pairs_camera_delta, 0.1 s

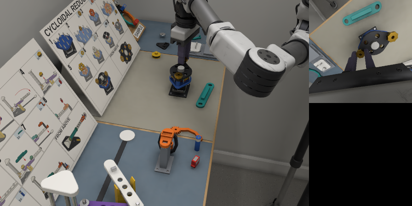R 95 -147 1132, -1 78 63, -52 53 -67, 23. Camera 697, 2 -78 -63

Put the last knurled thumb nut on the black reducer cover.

position x=-1 y=+2 z=+1 rotation rx=-0.3 ry=+14.0 rz=+11.3 grip=-23
